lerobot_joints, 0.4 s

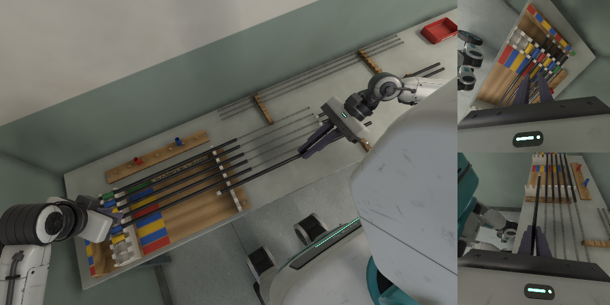R joints 50 75 -61 123 -63 54 -49, 349 -139 97, -1 76 -65, 98 -11 -14, 11. L joints 119 77 -109 107 94 -87 -22, 450 407 169, 20 -2 -98, 76 63 14, 20. Torso joints 269. Base. Camera 201 147 775, 37 -13 -92, -50 -86 -8
{"right_j1.pos": 49.6, "right_j2.pos": 75.4, "right_j3.pos": -61.4, "right_j4.pos": 123.3, "right_j5.pos": -62.6, "right_j6.pos": 54.3, "right_j7.pos": -49.0, "right_grip.pos": 9, "left_j1.pos": 119.2, "left_j2.pos": 77.1, "left_j3.pos": -109.0, "left_j4.pos": 106.6, "left_j5.pos": 94.4, "left_j6.pos": -86.8, "left_j7.pos": -22.3, "left_grip.pos": 16, "t1.pos": 269.1, "forward.pos": 0.0, "left.pos": 0.0, "turn_left.pos": 0.0}

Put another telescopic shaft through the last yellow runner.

{"right_j1.pos": 57.6, "right_j2.pos": 54.4, "right_j3.pos": -68.6, "right_j4.pos": 125.4, "right_j5.pos": -86.0, "right_j6.pos": 51.2, "right_j7.pos": -19.1, "right_grip.pos": 0, "left_j1.pos": 119.3, "left_j2.pos": 77.1, "left_j3.pos": -108.9, "left_j4.pos": 106.5, "left_j5.pos": 94.6, "left_j6.pos": -86.9, "left_j7.pos": -22.3, "left_grip.pos": 16, "t1.pos": 268.1, "forward.pos": 0.0, "left.pos": 0.0, "turn_left.pos": 0.0}
